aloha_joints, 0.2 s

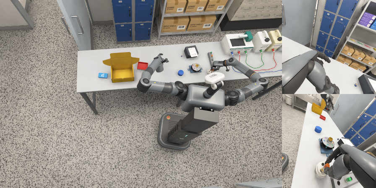R joints 70 76 -94 91 -42 43 113, 529 -185 983, -10 4 -99, 35 94 0, 0, tips 17 35 123, 24 57 125, 6 45 63, -14 43 56. L joints 77 125 -97 132 -138 18 -46, 490 344 1099, 55 -59 -59, -67 -74 11, 53, tips 17 1 123, 28 -93 125, 6 -44 75, -13 -40 67. Torso joints 739. Base. Camera -555 451 2639, 38 3 -93, 17 -98 3
[1.346, 2.189, -1.694, 2.297, -2.404, 0.306, -0.803, 0.55, 0.017, 0.001, 0.123, 0.028, -0.093, 0.125, 0.006, -0.044, 0.075, -0.013, -0.040, 0.067, 1.216, 1.327, -1.633, 1.594, -0.739, 0.743, 1.968, 0.00, 0.017, 0.035, 0.123, 0.024, 0.057, 0.125, 0.006, 0.045, 0.063, -0.014, 0.043, 0.056, 0.739, 0.000, 0.000, 0.000]

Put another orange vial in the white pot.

[1.346, 2.188, -1.694, 2.297, -2.405, 0.306, -0.803, 0.55, 0.016, 0.001, 0.123, 0.028, -0.093, 0.125, 0.006, -0.044, 0.074, -0.013, -0.041, 0.067, 1.207, 1.320, -1.634, 1.587, -0.738, 0.737, 1.960, 0.00, 0.023, 0.054, 0.116, 0.023, 0.038, 0.116, 0.006, 0.045, 0.063, -0.013, 0.043, 0.056, 0.739, 0.000, 0.000, 0.000]
